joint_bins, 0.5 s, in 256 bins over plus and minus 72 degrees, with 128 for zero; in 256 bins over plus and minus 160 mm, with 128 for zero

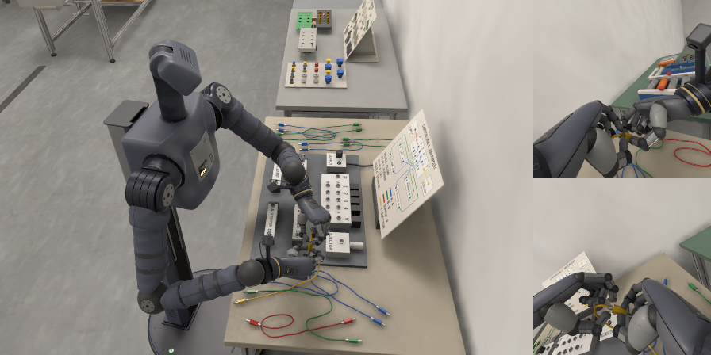R joints -2 23 -4 122 60 -51 49, 481 -105 200, 11 94 -33, 99 -14 -8, 2, tips 18 36 106, 18 59 107, 6 45 62, -10 43 56, -22 41 51. L joints 40 16 -53 115 29 -65 42, 482 -104 219, 7 -45 -89, -82 49 -31, 6, tips 18 -32 107, 18 -62 108, 6 -43 77, -10 -41 66, -22 -39 60. Torso joints 748. Base. Camera 649 -961 1250, -24 71 -66, 96 29 -4

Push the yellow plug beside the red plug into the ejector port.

128 128 128 128 128 128 128 0 128 128 128 128 128 128 128 128 128 128 128 128 128 128 128 128 128 129 127 131 129 128 2 128 126 128 128 131 127 128 128 126 128 128 128 128 128 128 128 128 128 128
